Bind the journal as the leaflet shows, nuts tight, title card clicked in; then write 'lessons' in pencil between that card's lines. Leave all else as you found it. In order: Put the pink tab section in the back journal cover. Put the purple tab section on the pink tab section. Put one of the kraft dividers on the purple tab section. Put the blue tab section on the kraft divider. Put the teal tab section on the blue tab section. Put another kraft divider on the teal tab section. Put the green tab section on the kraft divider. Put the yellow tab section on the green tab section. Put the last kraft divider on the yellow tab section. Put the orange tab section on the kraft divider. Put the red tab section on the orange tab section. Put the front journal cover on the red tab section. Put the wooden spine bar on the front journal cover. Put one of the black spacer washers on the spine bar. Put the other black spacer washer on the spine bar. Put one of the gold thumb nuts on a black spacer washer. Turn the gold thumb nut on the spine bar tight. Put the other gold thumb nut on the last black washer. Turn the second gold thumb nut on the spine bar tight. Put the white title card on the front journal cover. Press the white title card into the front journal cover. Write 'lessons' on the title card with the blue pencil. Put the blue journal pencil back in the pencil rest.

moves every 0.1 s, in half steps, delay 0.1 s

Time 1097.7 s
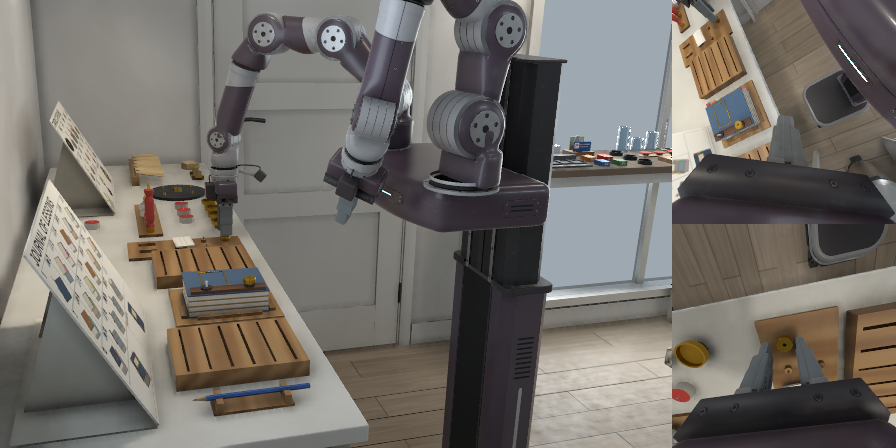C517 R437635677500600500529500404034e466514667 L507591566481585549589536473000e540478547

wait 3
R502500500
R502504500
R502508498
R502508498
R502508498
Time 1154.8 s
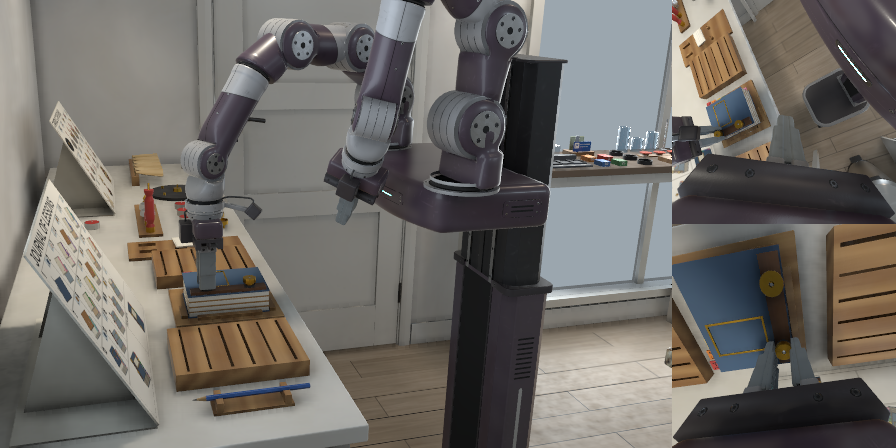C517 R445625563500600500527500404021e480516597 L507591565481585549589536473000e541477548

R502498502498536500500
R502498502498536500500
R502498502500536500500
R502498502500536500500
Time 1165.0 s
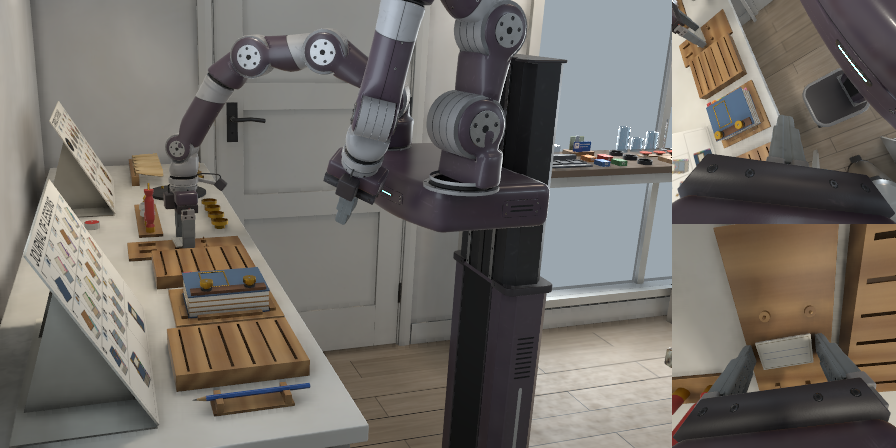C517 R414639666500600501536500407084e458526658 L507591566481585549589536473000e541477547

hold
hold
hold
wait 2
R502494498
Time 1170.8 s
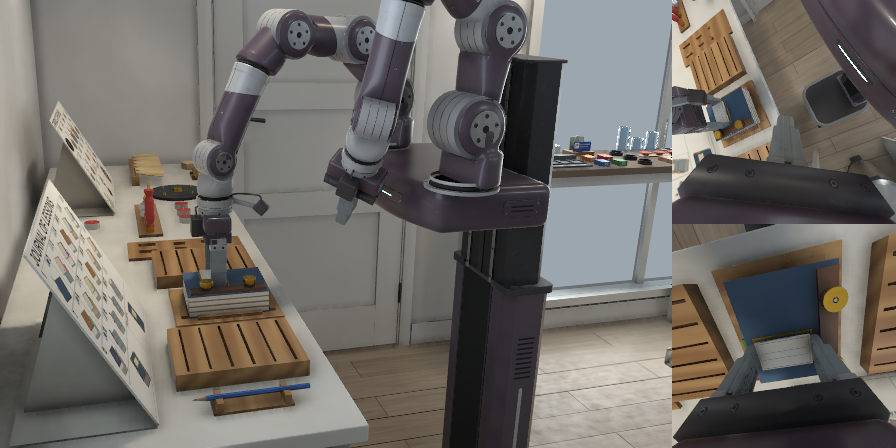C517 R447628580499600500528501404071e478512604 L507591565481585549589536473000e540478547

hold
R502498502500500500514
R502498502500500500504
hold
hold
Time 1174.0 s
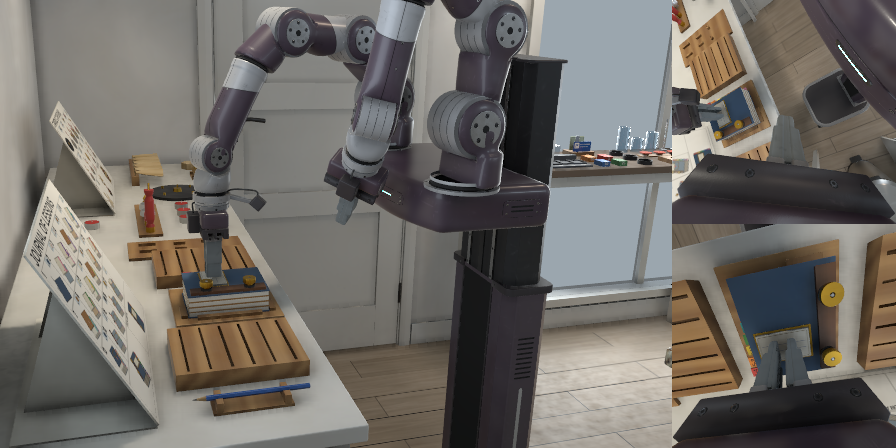C517 R445626579500600500529500404012e478511605 L507591565481585549589536473000e541477547

R502508502
R502508500
R502510500
R502514502
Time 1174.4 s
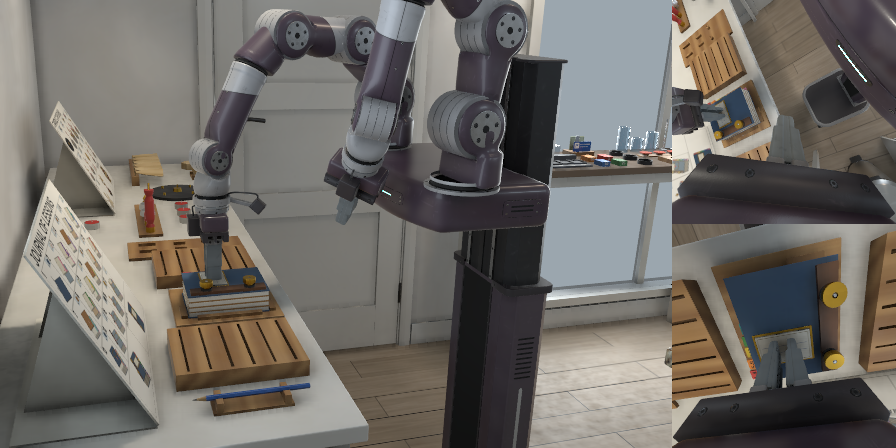C517 R446627579500600500529500404012e477513605 L507591565481585549589536473000e541477547

R502498502
hold
hold
hold
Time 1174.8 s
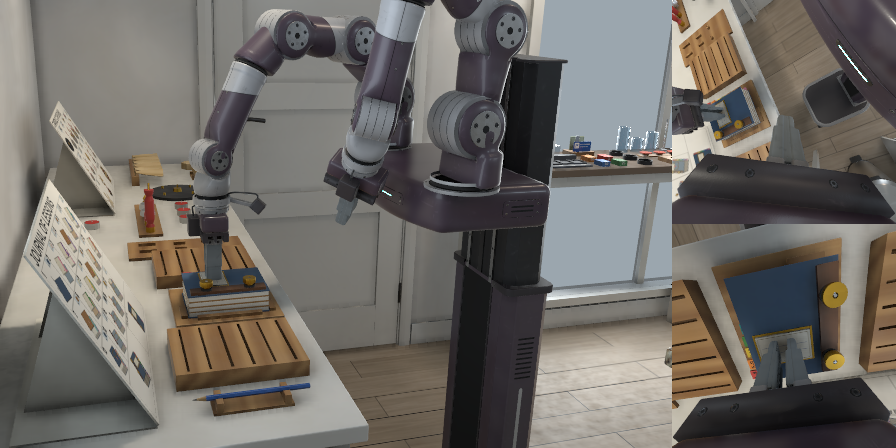C517 R446627579500600500529500404012e477513605 L507591565481585549589536473000e540478547

hold
hold
R502480502 L495502489504488500522
R502460504 L487508474508474501500e483510470
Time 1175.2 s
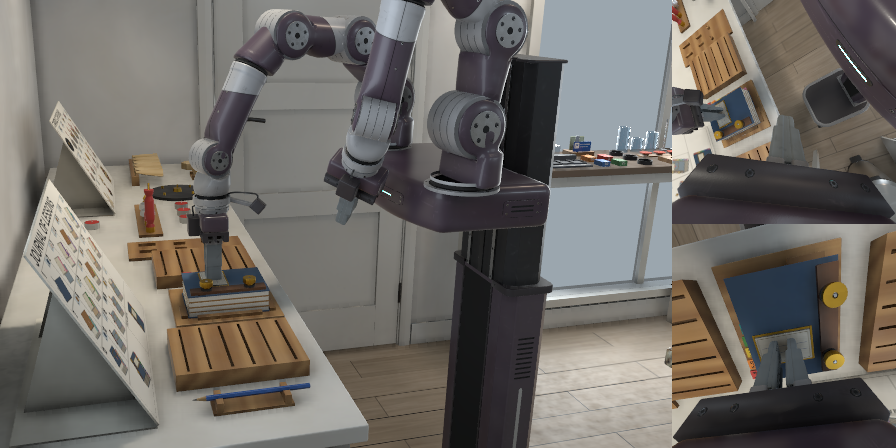C517 R446627580500600500529500404012e477513605 L506591565480585549590536474000e540478547

R500450518e507478507 L482512460512464501500e471512453
R500454536e513462530 L477516449514454501500e473520447
R500466554e508466535 L470520441516448502500e485528446
R499476568e502470538 L468520436516444502500e493534447
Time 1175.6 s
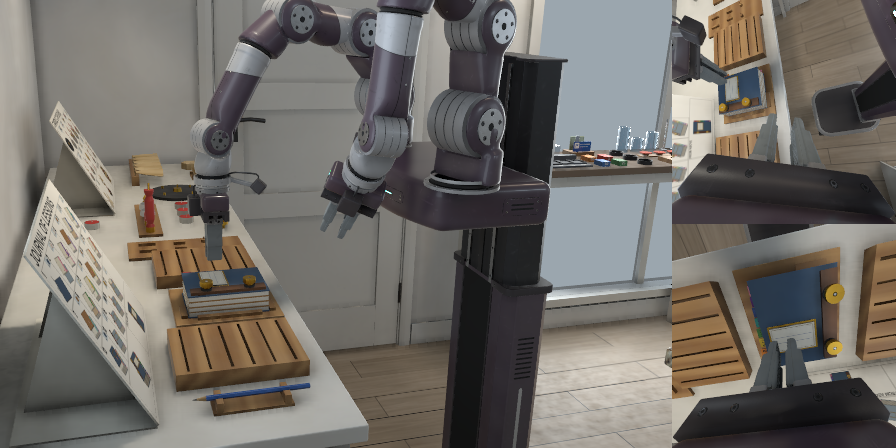C517 R445617584500600499529499404012e480505609 L501594555466580550593537504022e536480539

R499484586502502500500e495472546 L469520434516440502500e497534449
R498488600 L469522432518440502500
R499490608 L469522430518440502500
R498492612 L469522428518440502500
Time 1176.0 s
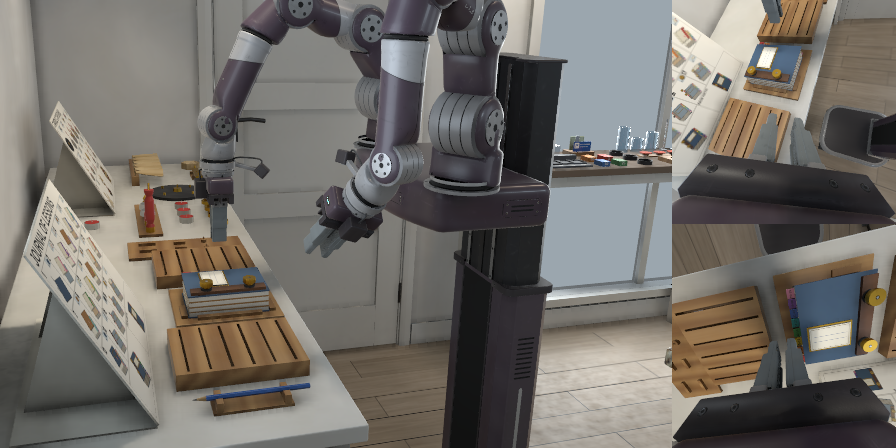C517 R445614603500600499528499404012e480499619 L494599541445573541581534547022e534488527

R496494614 L469522428516440502500
R498496614 L469522426516438502500
R498496612 L471522429516440502500
R496496614 L470524424518438502500
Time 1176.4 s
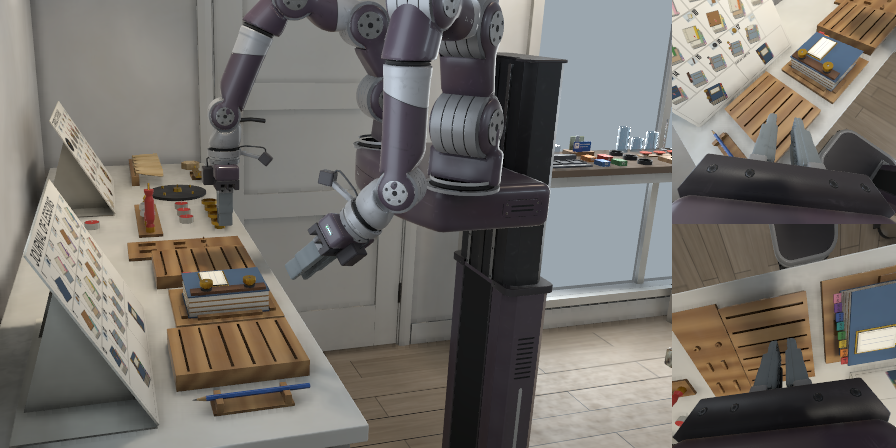C517 R445613626500600499528499404012e479495633 L487604525431568524553526581022e533496519

R497496608 L470526422518438500500
R498496600 L470528422518440500500
R500498580 L471528427516442502500
R500498560 L472530425516444502500
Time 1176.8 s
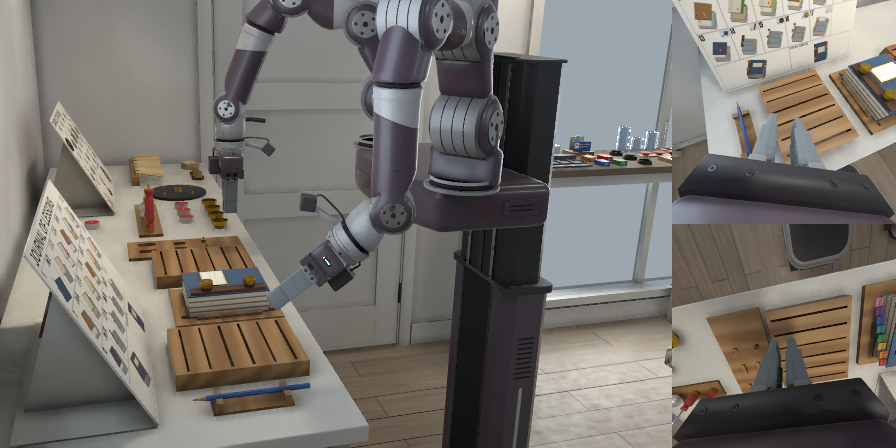C517 R444612648500600499528499404012e479494646 L480611509425566502513513598022e530503515

R501498532 L475530433514452501500
Re498500504 L476530439512458501500e481532506
L477532449508466501500
L476532455506474501500
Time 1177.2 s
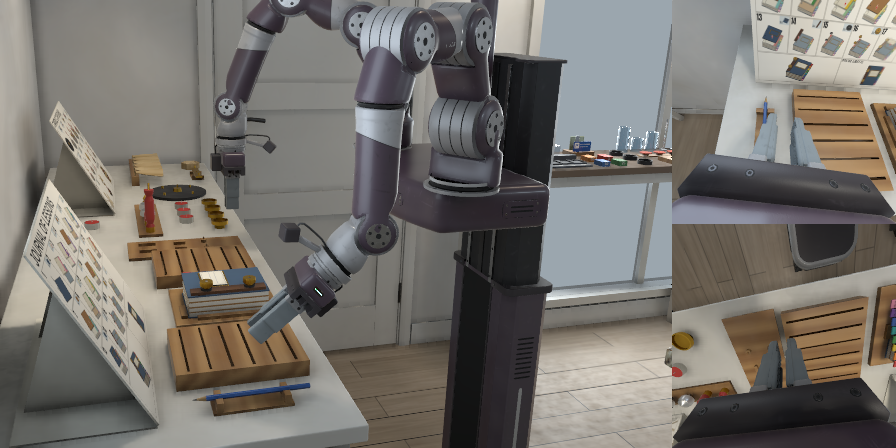C517 R444612654500600500528500404012e479494651 L474618495427566484480502598022e525510514

L472536463504484500500
L471540471
L474538477
L478532482498498500500
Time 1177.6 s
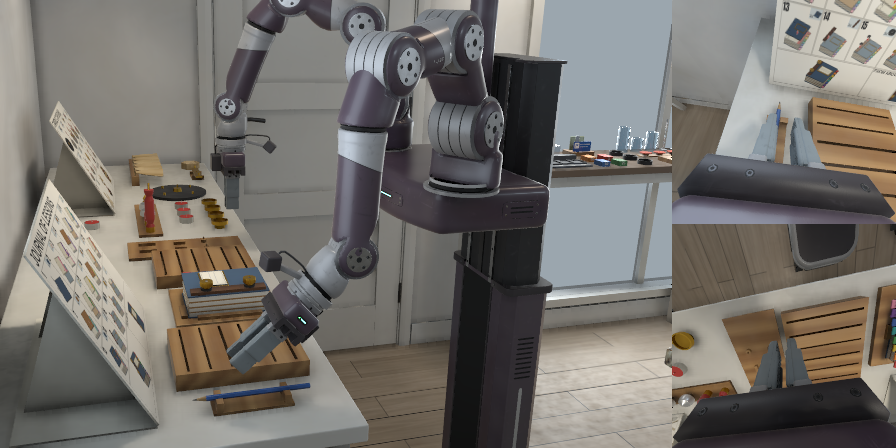C517 R444612654500600500528500404012e479494651 L467626488428567479471499596022e520519512

L487518491
hold
L502498500
hold
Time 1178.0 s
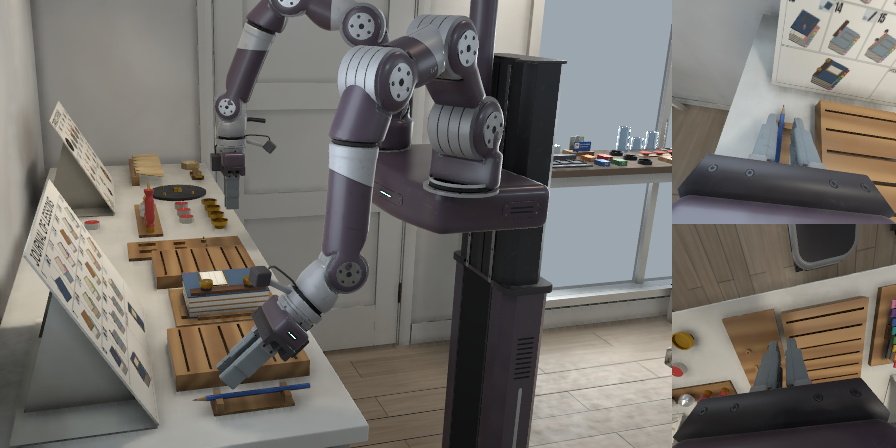C517 R444612654500600500528500404012e479494651 L465630486429566478471500596022e517524510

hold
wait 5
L504496502
hold
hold
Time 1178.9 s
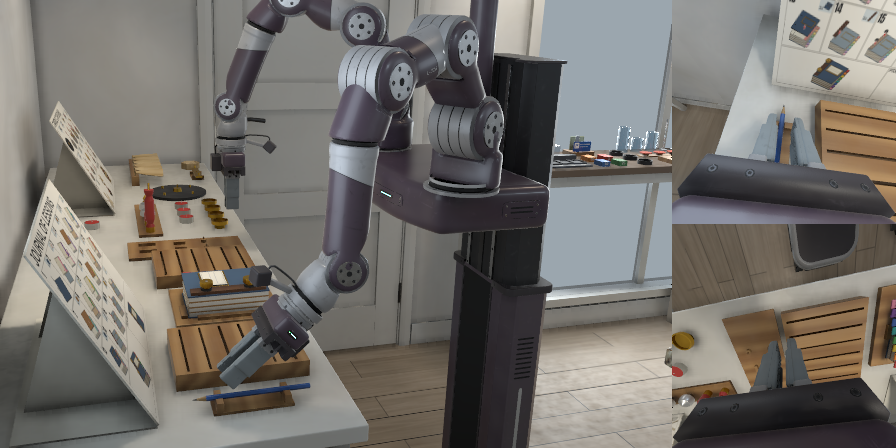C517 R444612654500600500528500404012e479494651 L465629486429567478471500596022e518523510

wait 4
L502500500
L502504500
L504508500
L504510500
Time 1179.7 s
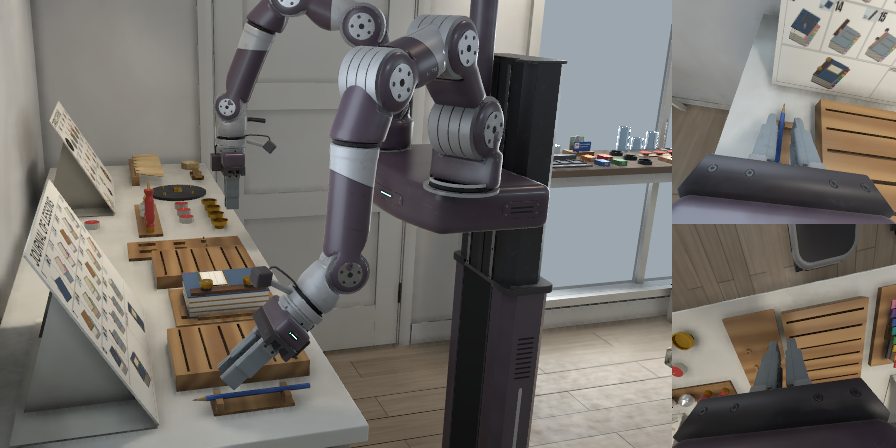C517 R444612654500600500528500404012e479494651 L465630486429567478471500596022e517524510

L504510500
L504510500
L504508500
L502506500
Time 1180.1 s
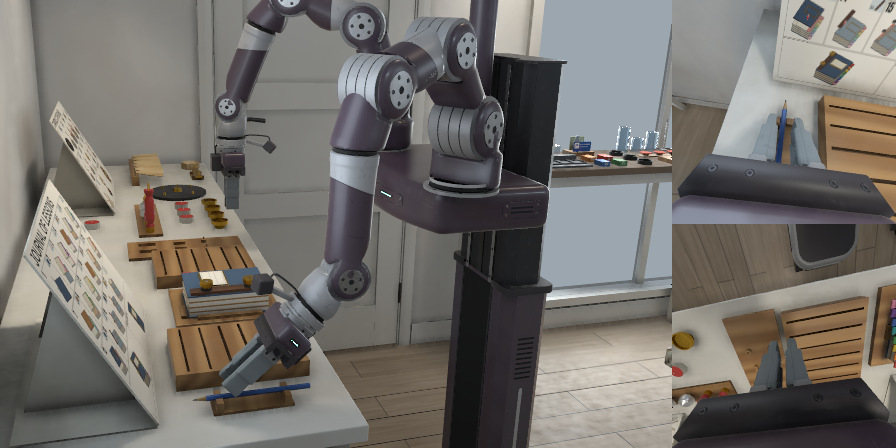C517 R444612654500600500528500404012e479494651 L466633486429567478471500596022e517526509

L502506500
L502508502
L502508502
L500508500
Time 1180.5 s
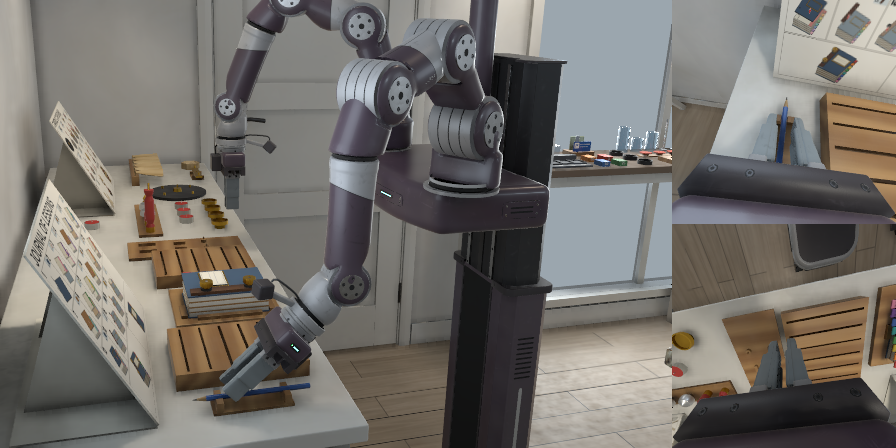C517 R444612654500600500528500404012e479494651 L466635486429567478471500596022e517528509

L500506500
L502506502
L502506502
hold
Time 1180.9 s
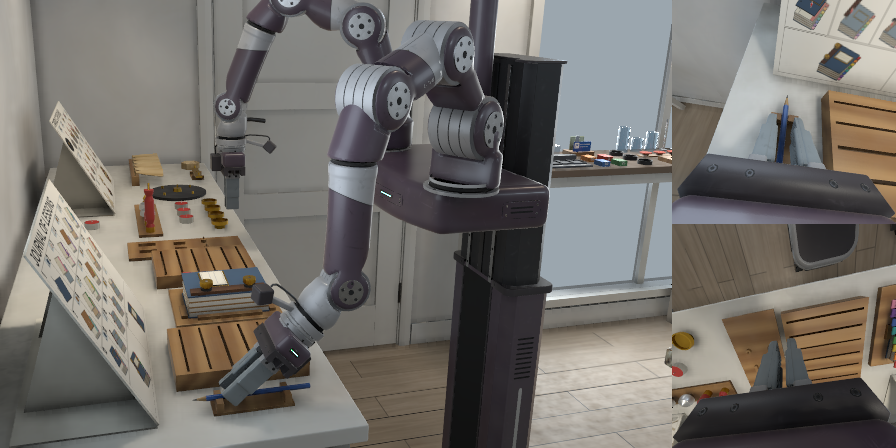C517 R444612654500600500528500404012e479494651 L466637486429567478471500596022e517530509

L502498500
hold
hold
L502498500502500500478
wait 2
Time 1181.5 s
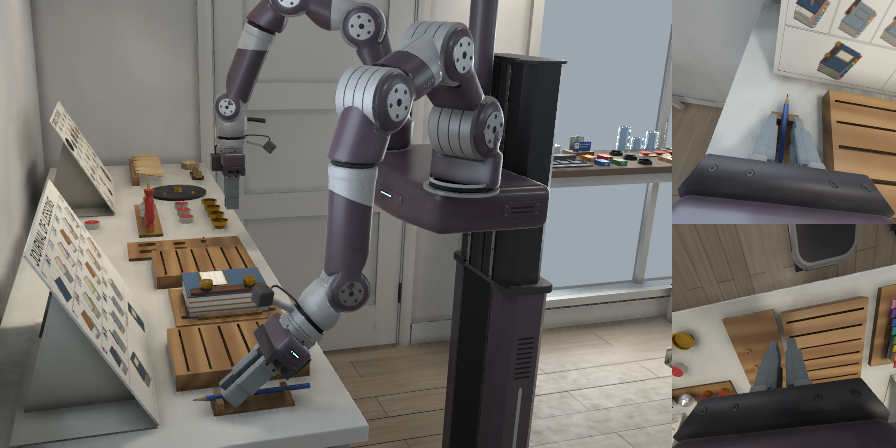C517 R444612654500600500528500404012e479494651 L466637486429567478471500596017e517530508

L502494502
L502476502
L502456504498502498500
L499444514493510493500
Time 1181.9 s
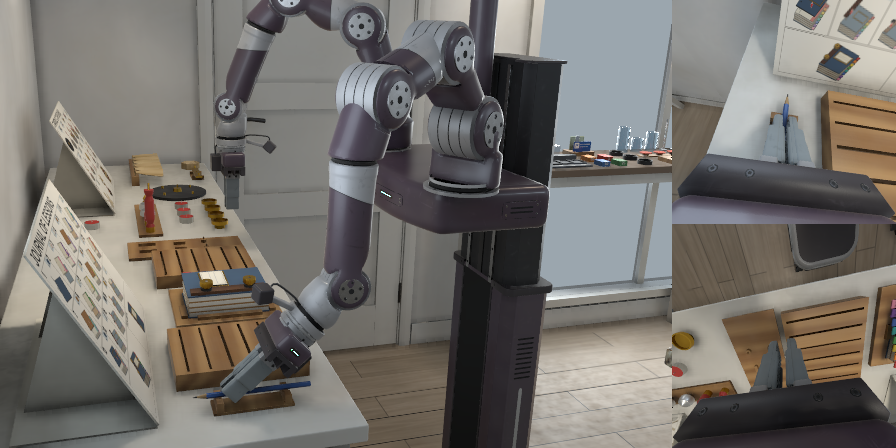C517 R444612654500600500528500404012e479494651 L466635486429567478471499596007e517528509

L497440530485522486500
L493446544476534479500
L492454555471544473500
L491460563467552468500
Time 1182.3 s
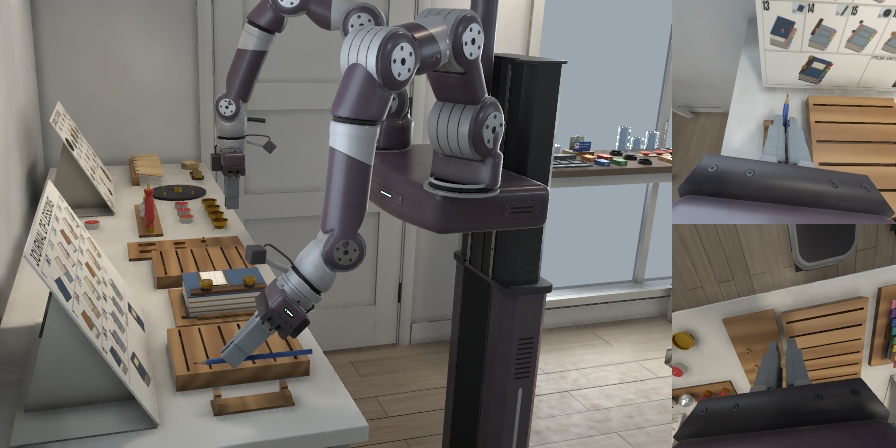C517 R444612654500600500528500404012e479494651 L465623491432571481485512598007e518515515

L493460570463556466500
L493462572461558466500
L492464574462560464500
L490468575462560464500
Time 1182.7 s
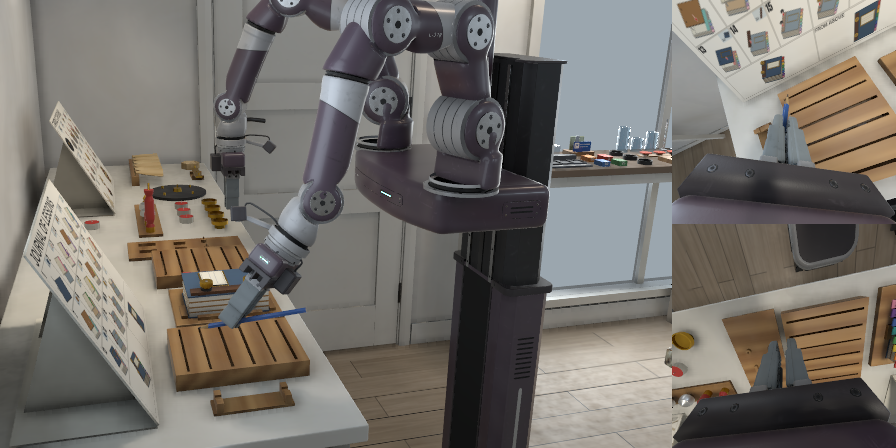C517 R444612654500600500528500404012e479494651 L463615505443581484528537588007e518504529

L488470579464558464500
Re498500500 L485474587464558464500e550522582
L486476595462558464500e502498561
Re502500500 L478478596460558464500e456474552
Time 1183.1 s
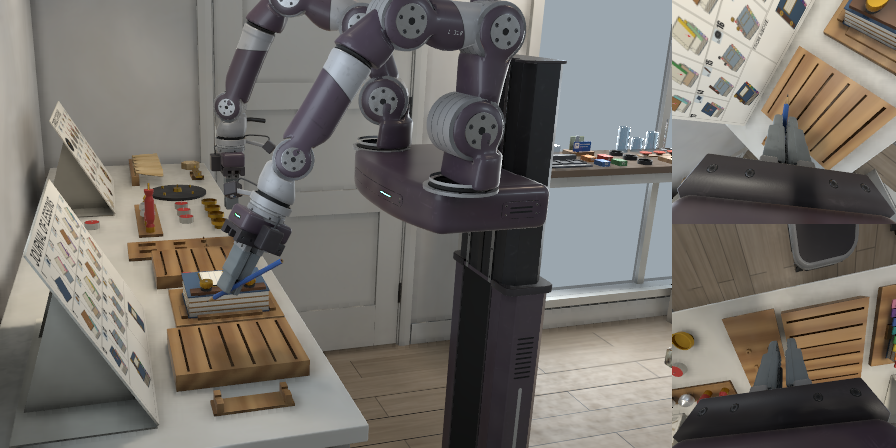C517 R444612654500600500528500404012e478494651 L461608523458589481571545554007e528504547

L472484600463558466500
L469490605465554466500
L469492607467550468500
L468496611467550470500
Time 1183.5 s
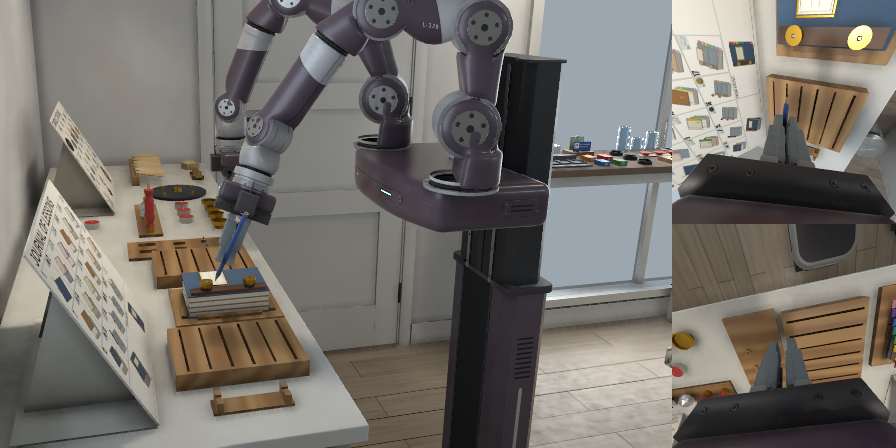C517 R444613654500600500528500404012e479494651 L455605544471590469594533508007e519501559

L469500607471546473500
L472504592474540477500
L478506572480532482500
L484510555485526486500
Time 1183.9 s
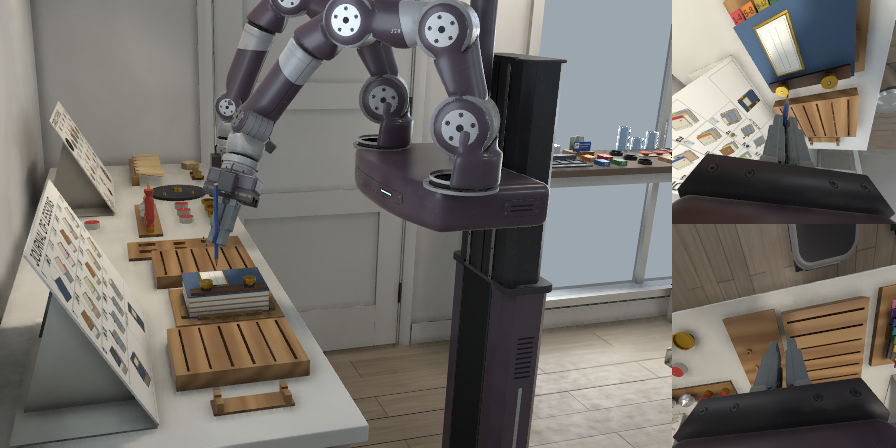C517 R444613654500600500528500404012e479494651 L449605566477587457595511471007e509505574

L490514539491518491500
L494524521494510495500
L499532508498504498500
L502522500
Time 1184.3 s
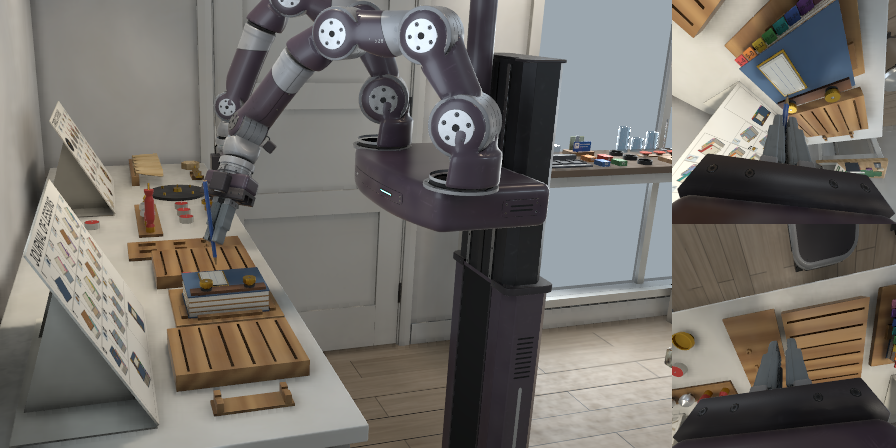C517 R444612654500600500528500404012e479494651 L446608576477585452590500457007e505511582

L502506498
hold
hold
hold
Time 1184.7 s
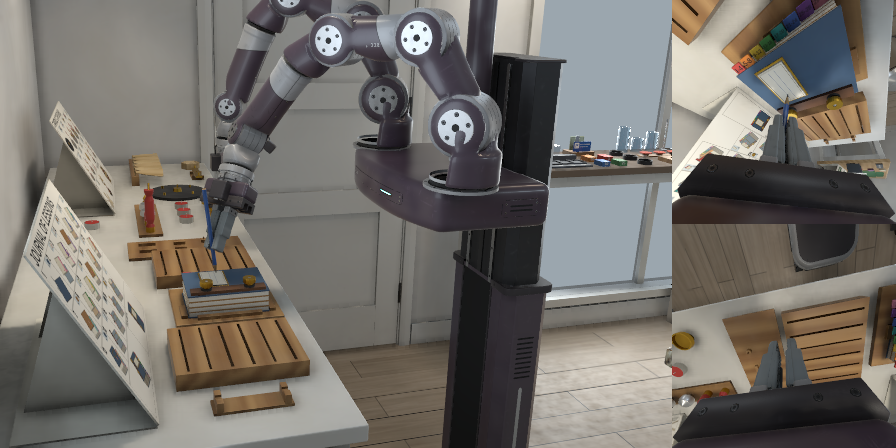C517 R444612654500600500528500404012e479494651 L446612576477585453590500457007e504513582

hold
hold
L502500496
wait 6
L502498496
L501500494
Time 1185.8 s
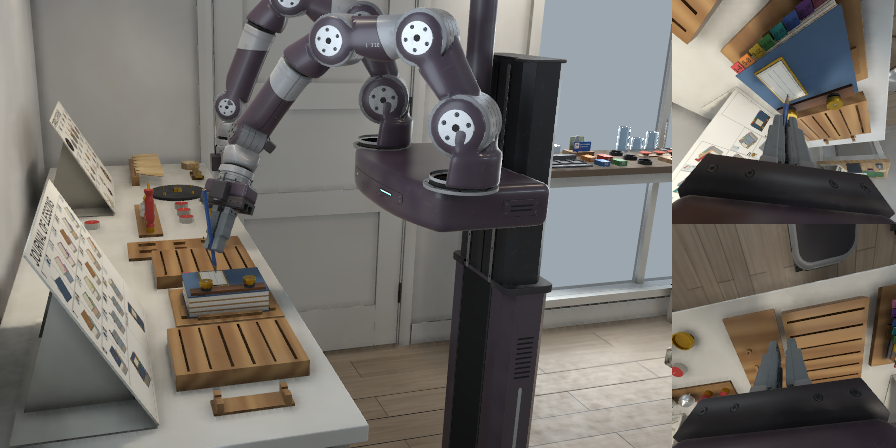C517 R444612654500600500528500404012e479494651 L446612576477585452590500457007e504513582

L501502490
L501502488
L501502488
L501502490
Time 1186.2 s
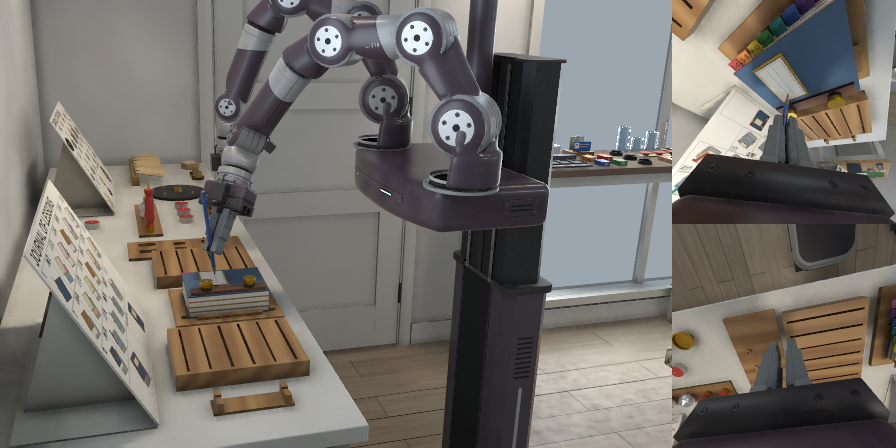C517 R444612654500600500528500404012e479494651 L446612574477585452590500457007e504514581

L501504490
L501504490
L501502492
L501502494
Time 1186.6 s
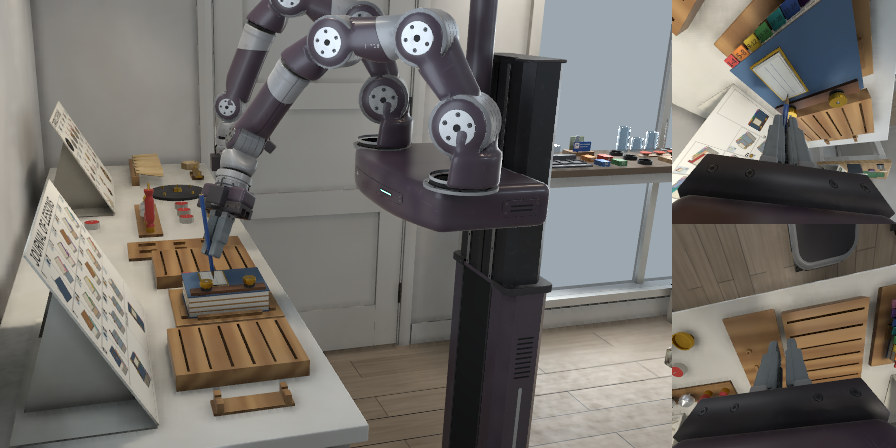C517 R444612654500600500528500404012e479494651 L446613572477585452590500457007e503514580

L502502496
L502502498
L502502500
L502502500
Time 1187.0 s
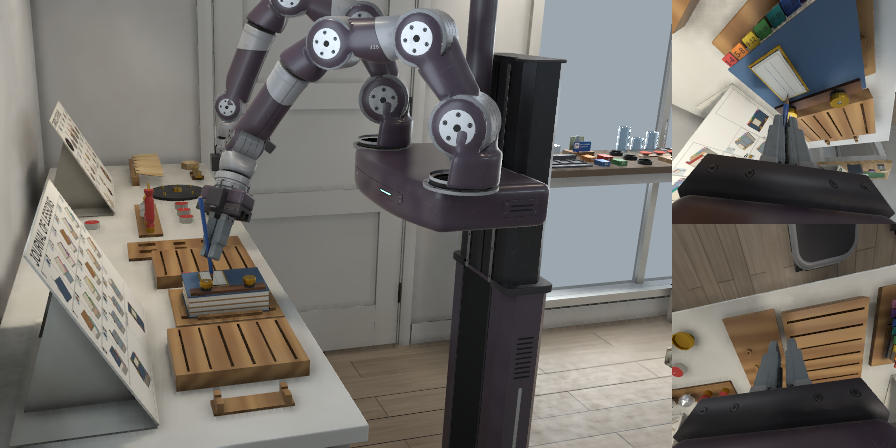C517 R444612654500600500528500404012e479494651 L445614571477585452590500457007e503515580

L504502498
L504502498
L502498498
hold
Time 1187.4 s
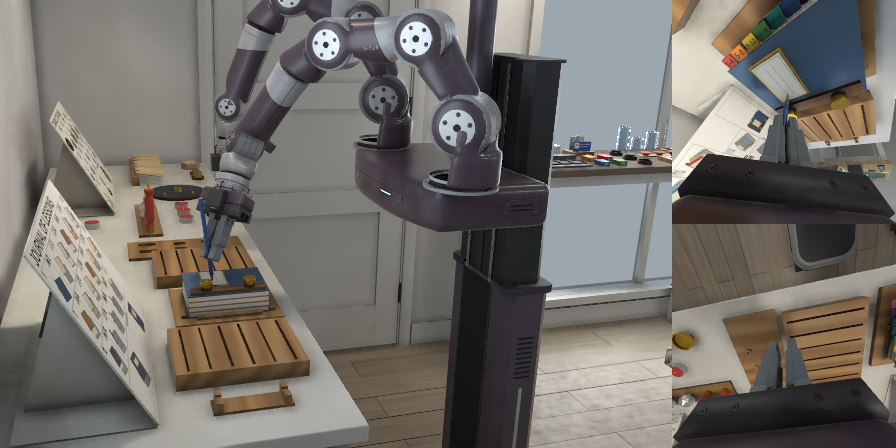C517 R444612654500600500528500404012e479494651 L445615571477585452590500457007e503515580

hold
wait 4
L504498500
hold
L506500503
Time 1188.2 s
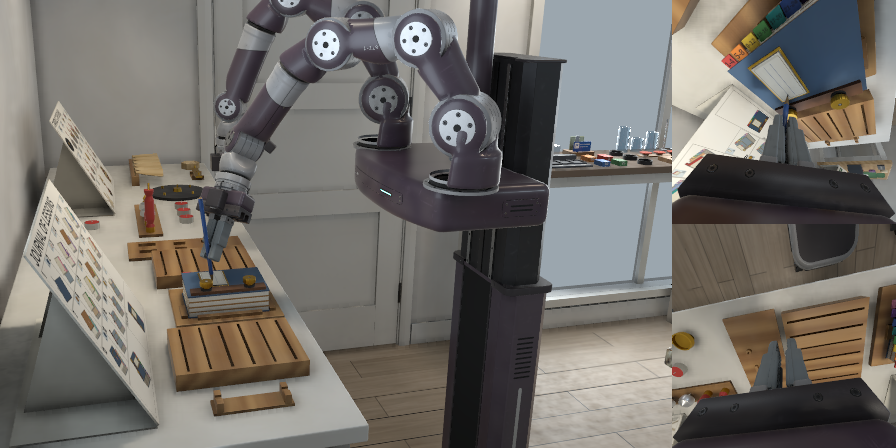C517 R444612654500600500528500404012e479494651 L445615571477585452590500457007e503515580

L508500503
L510500501
L510500501
L510500501
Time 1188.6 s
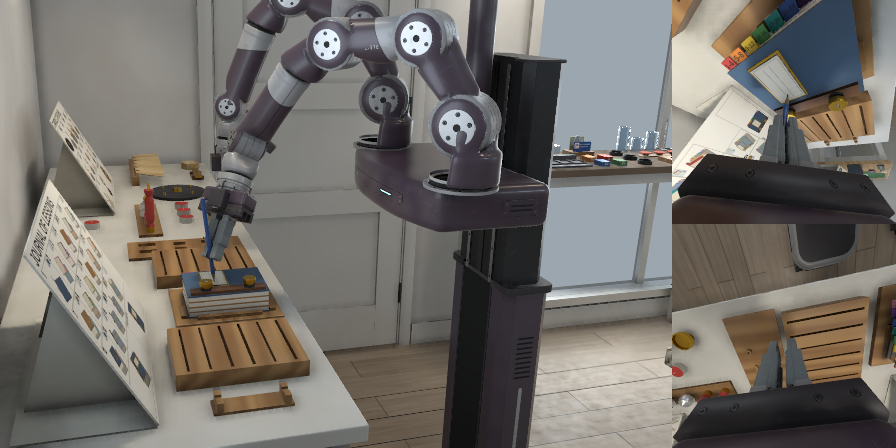C517 R444612654500600500528500404012e479494651 L446615572477585452590500457007e503515581

L510500501
hold
hold
hold
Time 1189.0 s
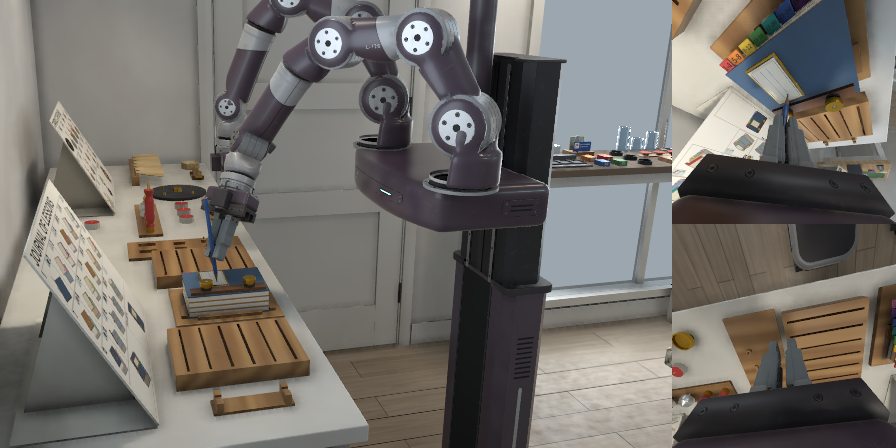C517 R444612654500600500528500404012e479494651 L447615572477585452590500457007e504515581

L502496498
L500494498
L498494500
L496496502
L496500502
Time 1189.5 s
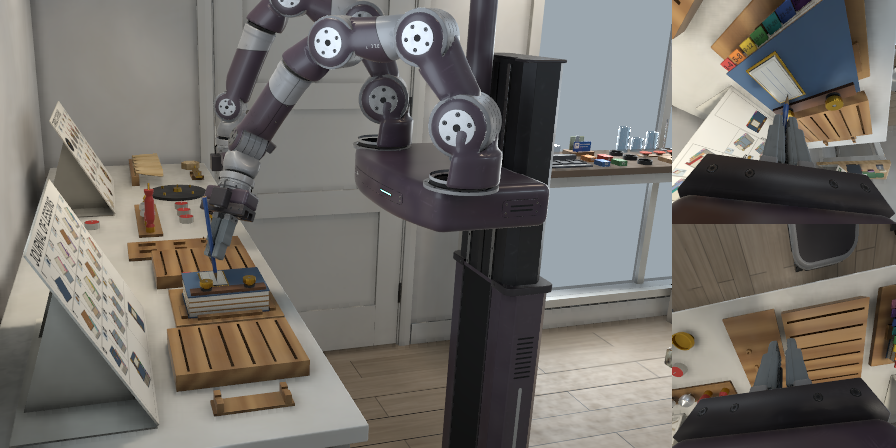C517 R444612654500600500528500404012e479494651 L447614573477585452590500457007e504514581

L500504500
L502502502
L499500506
L499500508
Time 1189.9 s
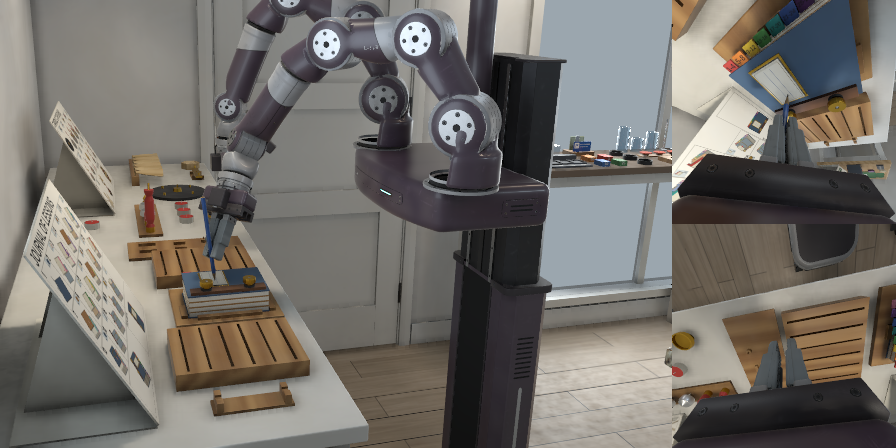C517 R444612654500600500528500404012e479494651 L446615573477585452590500457007e503515581

L499500508
L500500502
L500500498
L500500496
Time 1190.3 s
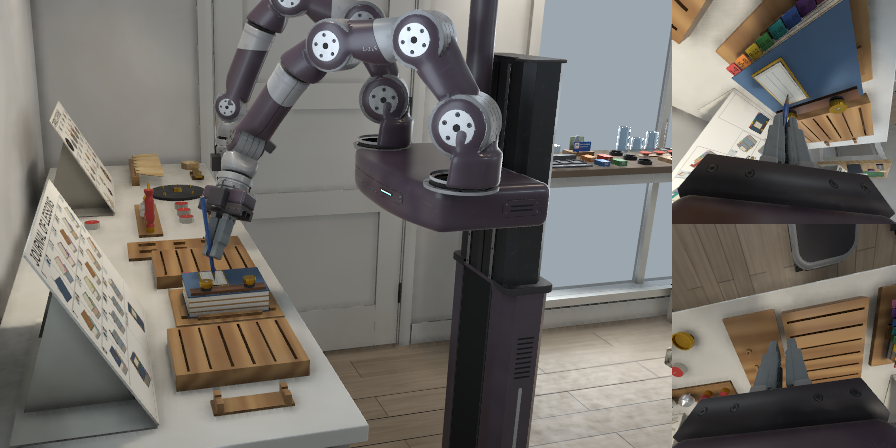C517 R444612654500600500528500404012e479494651 L446615574477585452590500457007e503516582

L501500494
L501500494
L501500494
L503500492
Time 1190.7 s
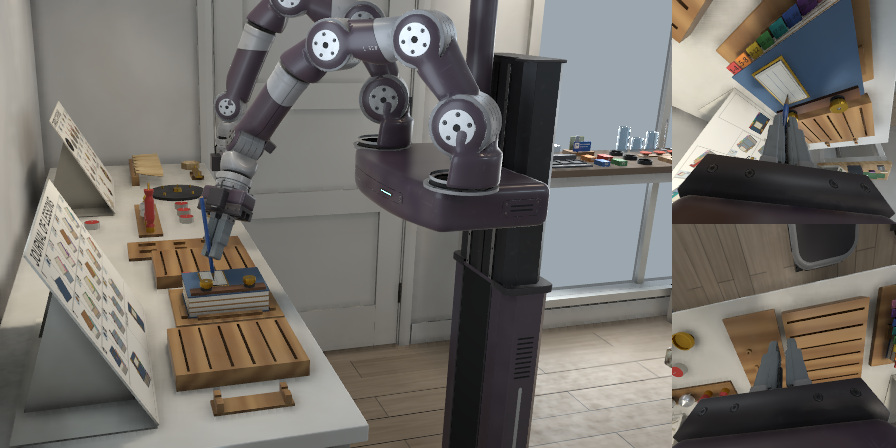C517 R444612654500600500528500404012e479494651 L445615574477585453590500457007e503515581

L505500492
hold
L507500495
L509500495
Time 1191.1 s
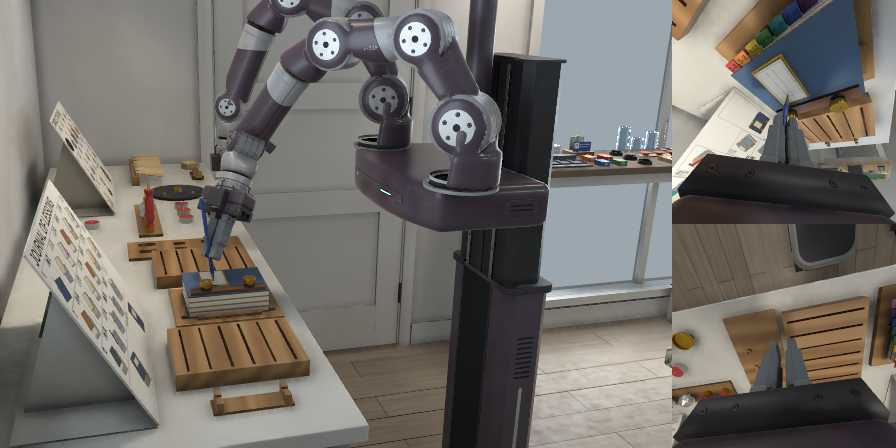C517 R444612654500600500528500404012e479494651 L446615573477585453590500457007e503515581

L508500497
L508500499
L506500501
L506500503
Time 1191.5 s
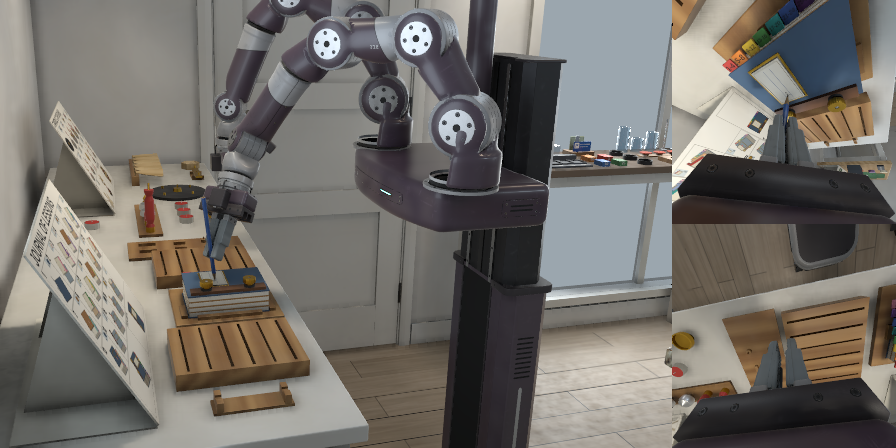C517 R444612654500600500528500404012e479494651 L446615573477585452590500457007e503515581

hold
L504500504
hold
L502500504
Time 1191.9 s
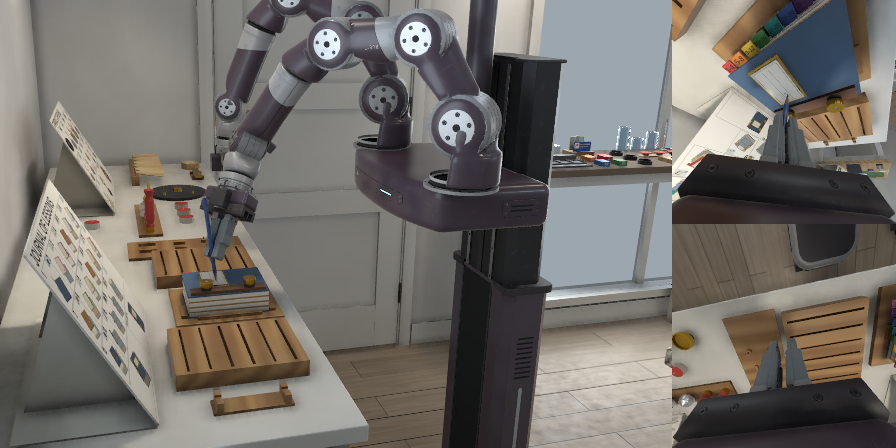C517 R444612654500600500528500404012e479494651 L447615573477585452590500457007e503515581

L502500504
L500500504
L498500504
L498500504
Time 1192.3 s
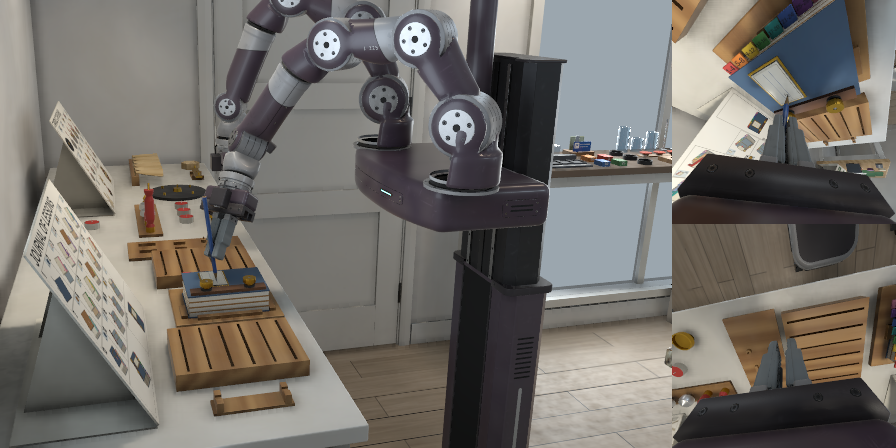C517 R444612654500600500528500404012e479494651 L447615574478585452590499457007e503515582

L498500504
hold
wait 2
L500498502
hold
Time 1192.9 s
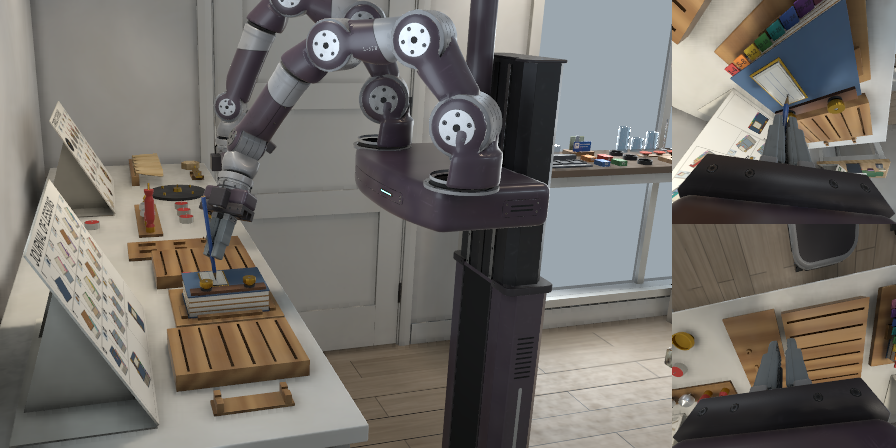C517 R444612654500600500528500404012e479494651 L446615574478585452590499457007e503516582

L500500502
L500498502
hold
hold
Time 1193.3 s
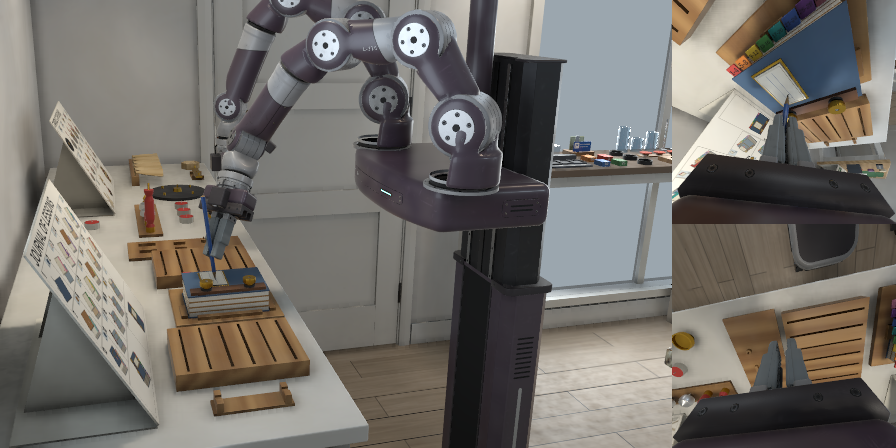C517 R444612654500600500528500404012e479494651 L446615575477585452590500457007e503516582

hold
L504496496
L504494496
L500494502
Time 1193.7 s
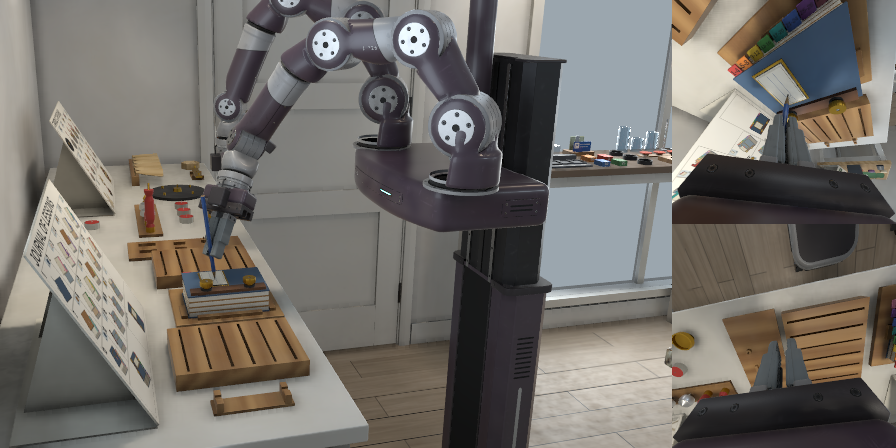C517 R444612654500600500528500404012e479494651 L446614575477585452590500457007e503515582

L493498507
L495502508
L500504502
L502500496
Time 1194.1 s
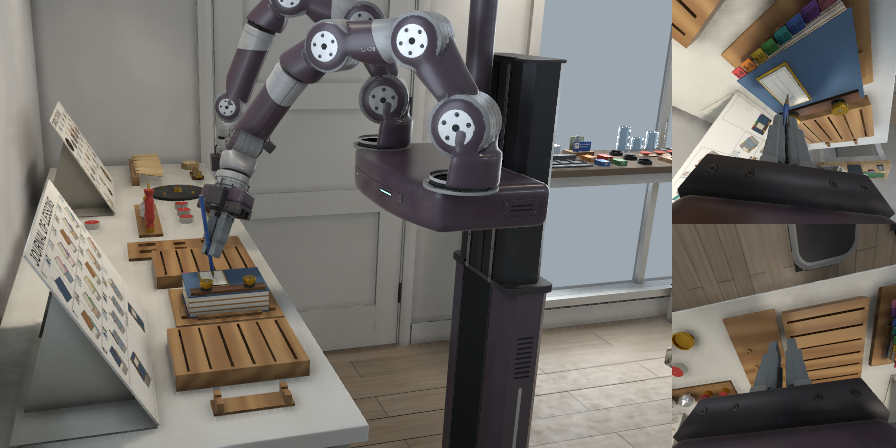C517 R444612654500600500528500404012e479494651 L445615576477585452590500457007e502516583

L503500492
L503500492
L503500492
L505500494
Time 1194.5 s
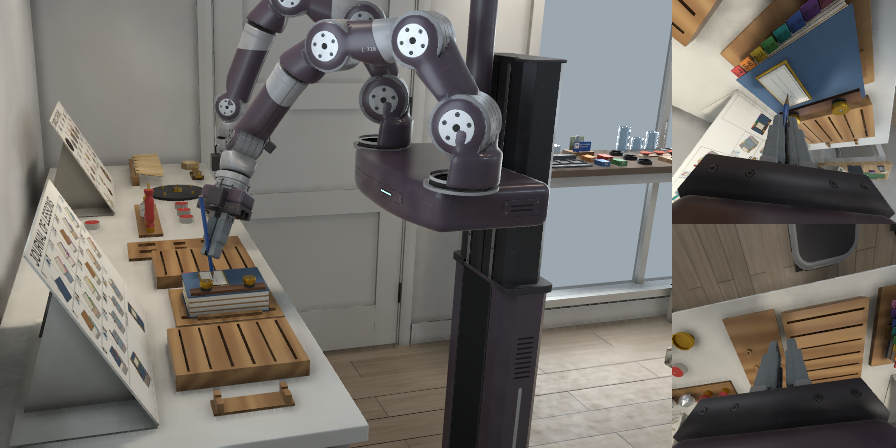C517 R444612654500600500528500404012e479494651 L445615575477585453590500457007e502516582

L506500497
L506500499
L506500501
L506500503
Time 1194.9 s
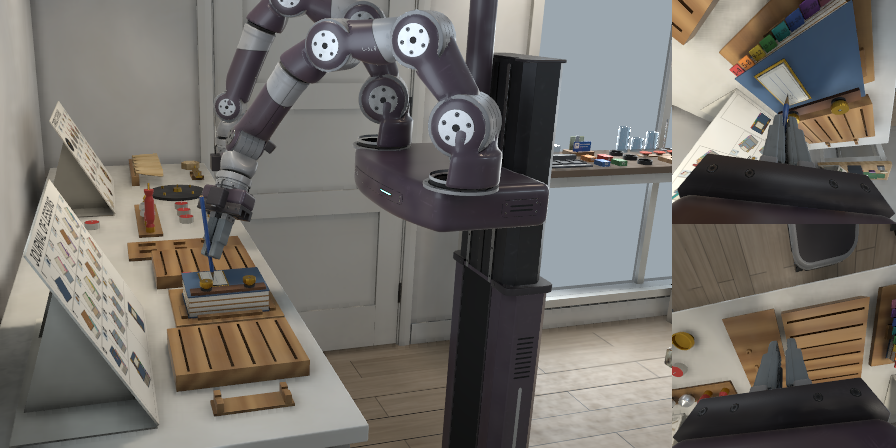C517 R444612654500600500528500404012e479494651 L445615575477585452590500457007e503516582

L504500504
L502500504
L502500504
L502500504
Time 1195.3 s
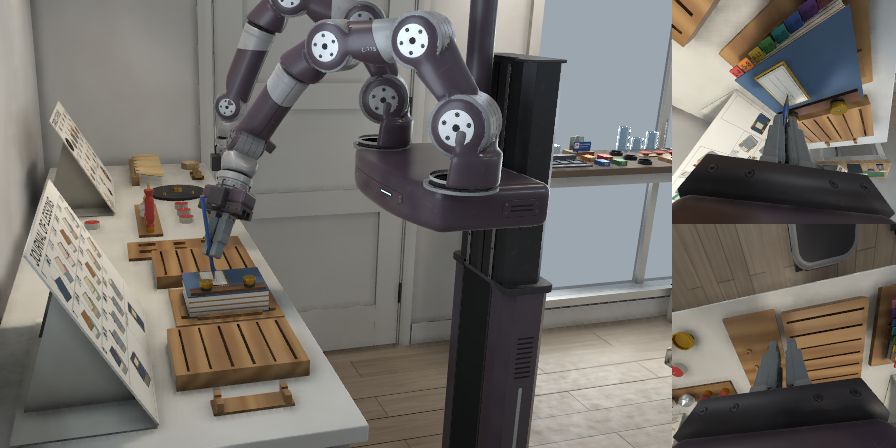C517 R444612654500600500528500404012e479494651 L445615576477585452590500457007e503516583

L504500504
hold
L506500501
L506500499
